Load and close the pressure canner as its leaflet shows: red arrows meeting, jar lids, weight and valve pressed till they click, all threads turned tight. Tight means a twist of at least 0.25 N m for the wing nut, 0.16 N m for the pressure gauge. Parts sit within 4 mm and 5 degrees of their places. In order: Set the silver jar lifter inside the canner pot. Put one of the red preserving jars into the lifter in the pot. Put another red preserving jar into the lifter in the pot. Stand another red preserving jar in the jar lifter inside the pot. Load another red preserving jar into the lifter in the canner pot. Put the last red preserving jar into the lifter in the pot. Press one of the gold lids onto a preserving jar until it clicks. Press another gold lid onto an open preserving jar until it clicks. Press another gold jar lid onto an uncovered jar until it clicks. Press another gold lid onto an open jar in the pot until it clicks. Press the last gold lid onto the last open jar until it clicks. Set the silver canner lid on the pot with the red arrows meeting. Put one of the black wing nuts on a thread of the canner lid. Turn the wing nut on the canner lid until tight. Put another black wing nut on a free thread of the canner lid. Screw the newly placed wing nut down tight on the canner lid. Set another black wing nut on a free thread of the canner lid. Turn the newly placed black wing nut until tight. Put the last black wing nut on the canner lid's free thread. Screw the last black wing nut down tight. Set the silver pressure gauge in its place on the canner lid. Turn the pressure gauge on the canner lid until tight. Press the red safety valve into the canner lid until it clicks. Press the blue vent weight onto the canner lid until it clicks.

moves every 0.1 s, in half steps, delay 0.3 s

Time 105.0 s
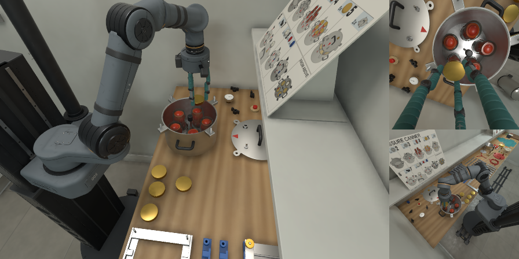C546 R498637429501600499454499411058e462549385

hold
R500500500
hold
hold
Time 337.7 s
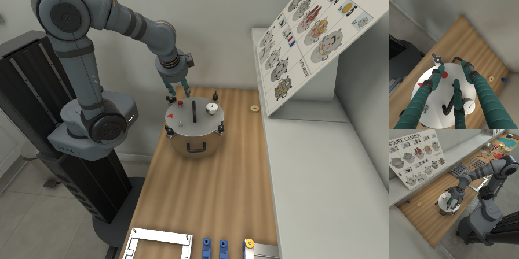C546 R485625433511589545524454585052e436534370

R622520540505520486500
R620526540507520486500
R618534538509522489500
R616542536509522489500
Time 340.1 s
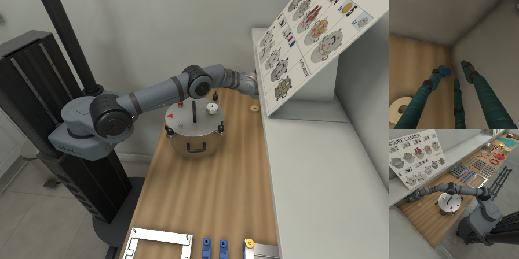C546 R595662466566556550545417534052e497601403

R505526508
R509530511
R509528509
R508522507
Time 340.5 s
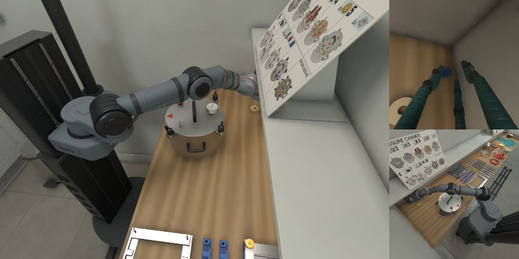C546 R595664466566556550544417534052e498602403

R508514507
hold
hold
hold
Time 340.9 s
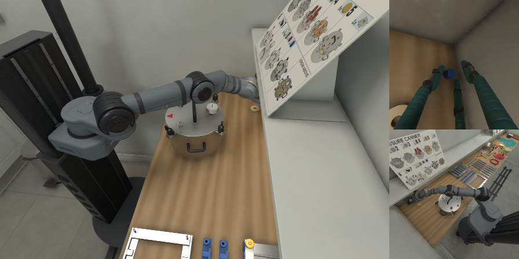C546 R598669468566556550544417534052e499608406

hold
R502504500500500500471
R502506502
R502504502
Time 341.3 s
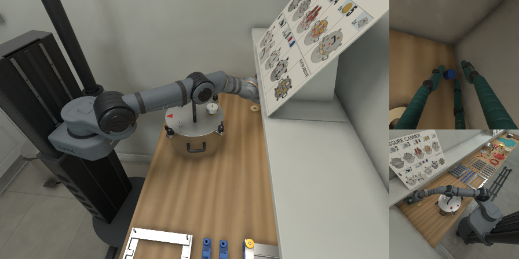C546 R598670468566556550544417534052e500609406

hold
hold
hold
hold
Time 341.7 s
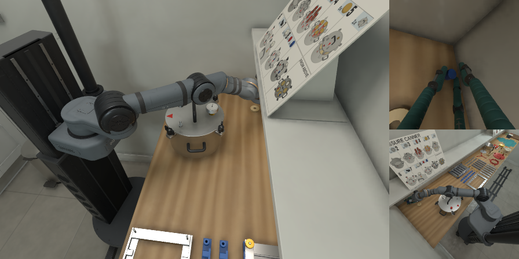C546 R598671468566556550544417534034e500610406

hold
hold
hold
hold
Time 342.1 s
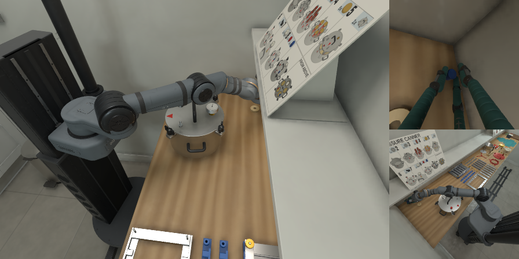C546 R598671468566556550544417534032e500610407

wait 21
R500476500
R498450500502502500500
R486436503500506500500
R472432506498508500500
R445434508496510500500
R421438507496512502500
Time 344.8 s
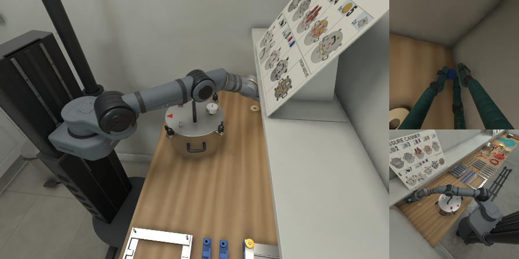C546 R598664468566556550545417533032e499601407

R404438498498510502500
R399438485498506502500
R404434473498502504500
R408428466498498504500
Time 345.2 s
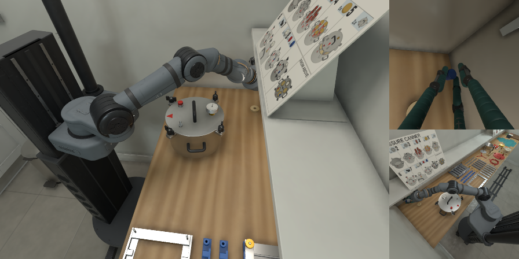C546 R584649470570556544547417531032e487578408

R416424460498492504500
R425418455500488504500
R431414449500486504500
R434414445500484504500
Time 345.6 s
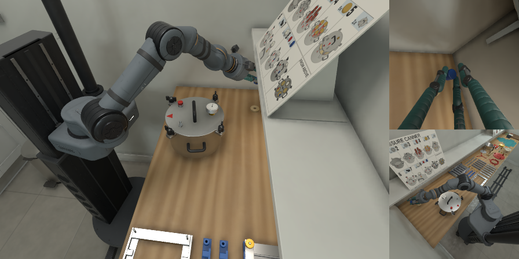C546 R565636465571557543548418531032e475563402

R432418441500484502500
R430424437500486500500
R426434433502490500500
R423442429502492500500
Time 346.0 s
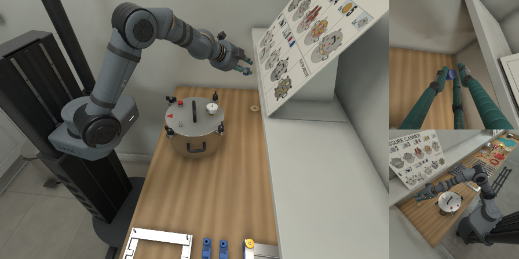C546 R550617455565558549546418535032e460548386

R419454422500494500500
R415468418500494502500
R416484414
R418498412500494502500
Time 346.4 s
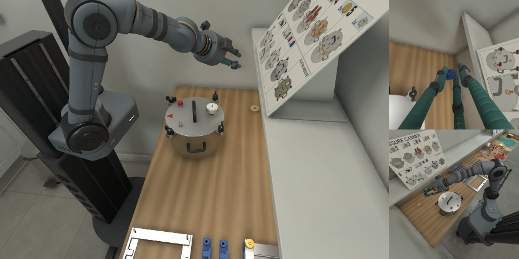C546 R533601440562556555542417537032e441539370

R420516414498492502500
R423532417498492502500
R431546421500492500500
R439558426
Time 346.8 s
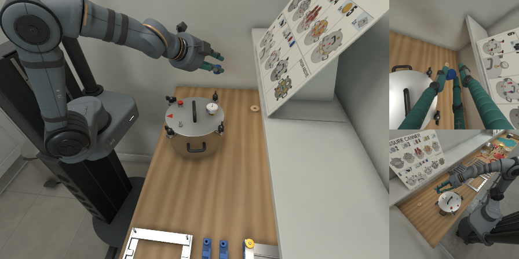C546 R512597419560556557541417539032e415534355

R446564432500496502500
R452566441500496502500
R461562451
R470552462500498500500
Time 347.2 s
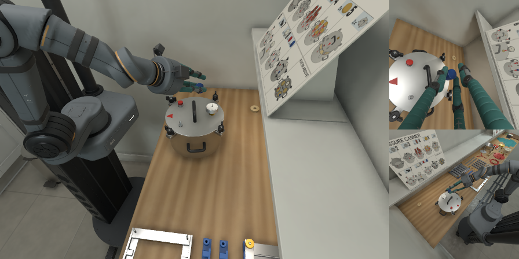C546 R499606404558556559538417541032e407534352

R478538472
R485526481
R493514491
hold
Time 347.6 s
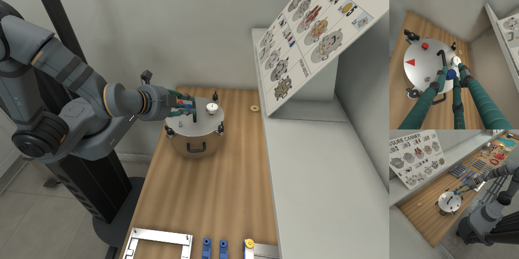C546 R489620392556556561537417541032e408536350

hold
hold
hold
hold
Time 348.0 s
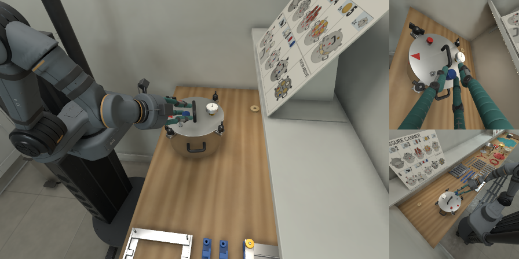C546 R488622391556556561538417541032e409536350

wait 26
R494506504
R485512509
R481518513
R479520515
R481518513
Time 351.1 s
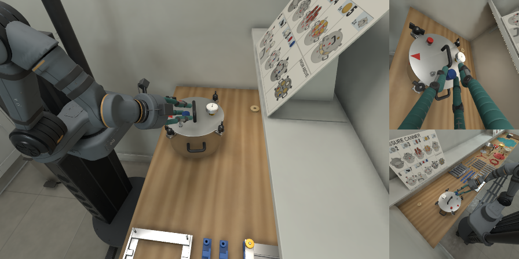C546 R487623391556556561538417541032e408536350

R483514511
R489512507
R496510504
R498506502
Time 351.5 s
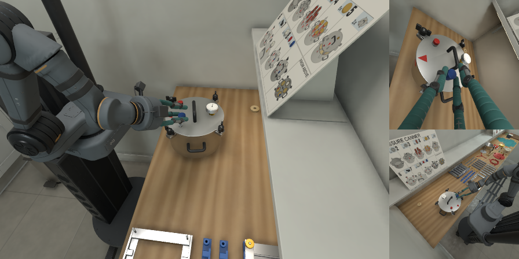C546 R483627394556556561538417541032e409537351

hold
hold
hold
hold
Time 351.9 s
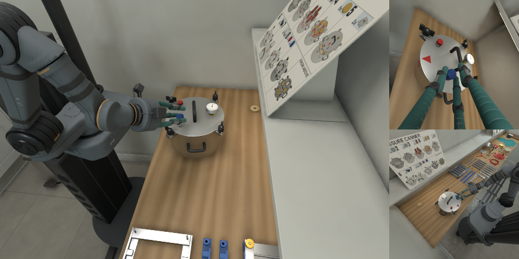C546 R482629395556556561538417541032e410538352

hold
R500500500
R500502500
R500504500
R500504498
R500506500
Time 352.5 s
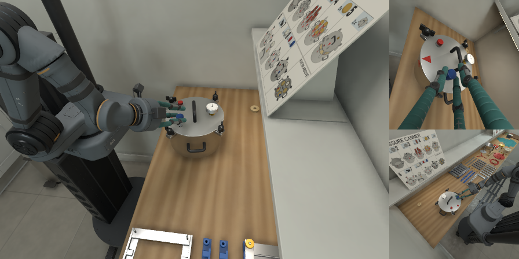C546 R482629395556556561538417541032e410538352

R500506500
R500506500
R500506500
R500508500
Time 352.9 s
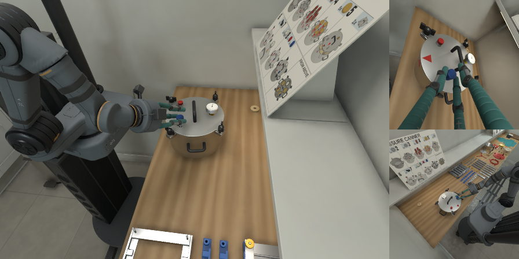C546 R482630395556556561538417541032e411538352

R500510500
R500512500
R500510500
hold
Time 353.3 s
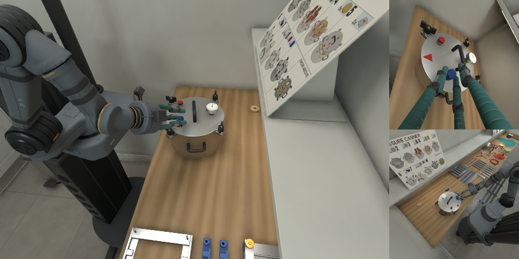C546 R482632395556556561538417541032e412539352

hold
hold
hold
hold
hold
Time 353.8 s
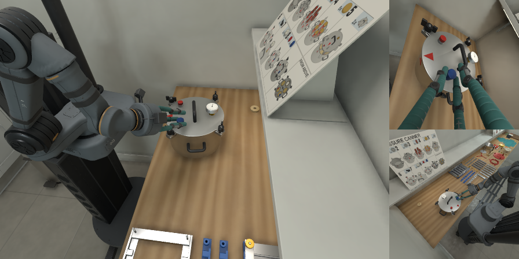C546 R482634395556556561538417541032e414540352

hold
R500502500
R500508500
R500512500
R500516500
R500522500
R502524500
R502524500
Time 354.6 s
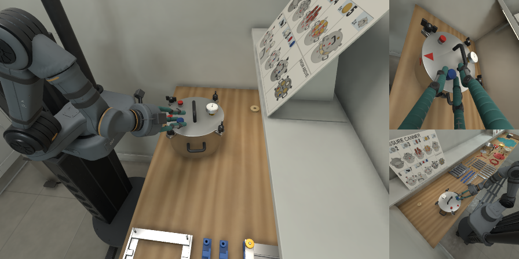C546 R482634395557555561537416541032e415540352

hold
hold
hold
hold
hold
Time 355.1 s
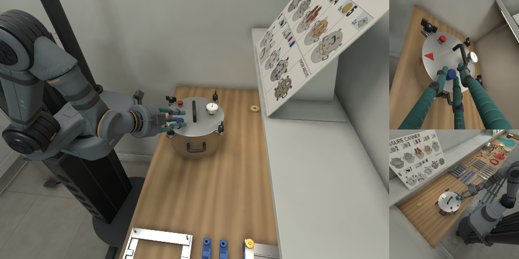C546 R482634395557554562536416540032e415541352

R502516500496500506512
R502508500
R504498502
hold
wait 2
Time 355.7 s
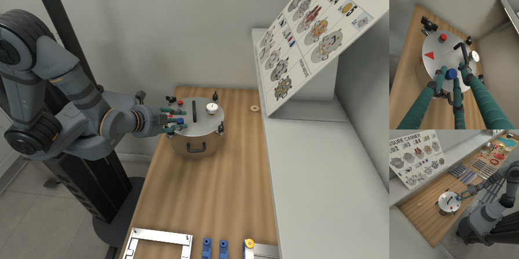C546 R482635395556556561538417541043e415541352

hold
hold
R492480493500500500518
R487456489
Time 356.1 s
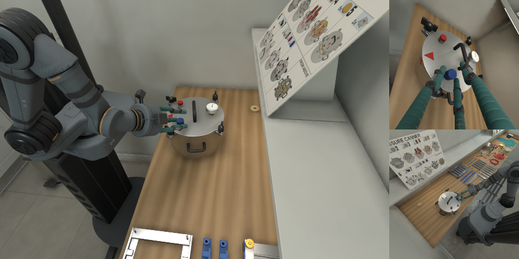C546 R482635395556556561538417541044e415540352

R476438492e422476505
R472432498e409480510
R470436502e419484509
R476448502e435490506
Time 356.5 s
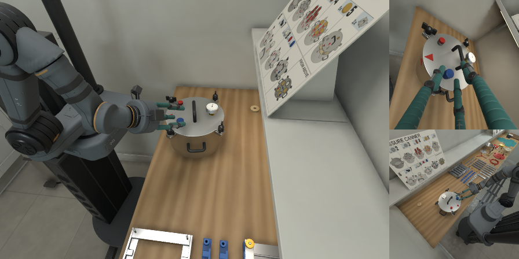C546 R479626393556556561538417541055e404536352

R484462501502498500500
R488474501
R494488502
R498496502
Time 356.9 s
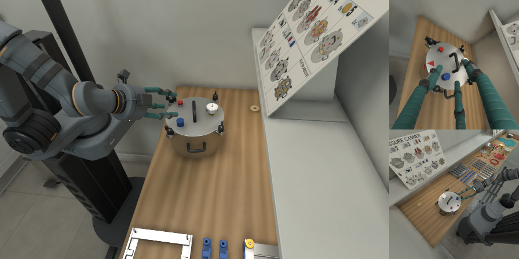C546 R474615394556557560538418542062e391534354

hold
hold
hold
hold
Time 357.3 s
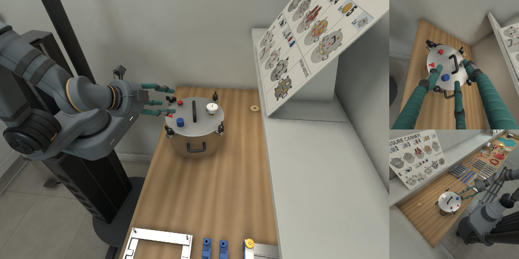C546 R473613394556556561538417541062e386533354

hold
hold
hold
hold
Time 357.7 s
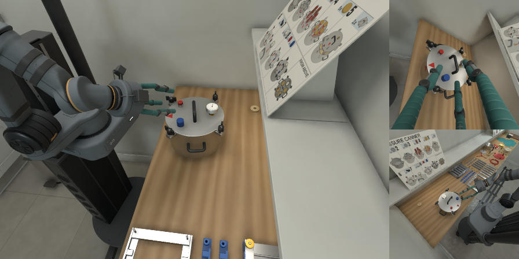C546 R473613394556556561538417541062e387533354

hold
hold
hold
hold
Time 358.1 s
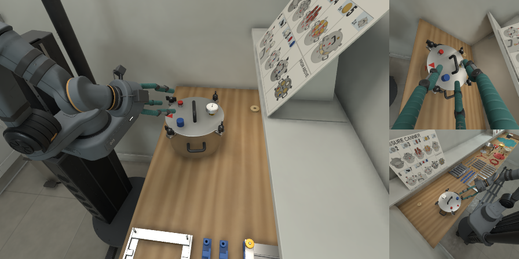C546 R472613394556556561538417541062e387533354

done
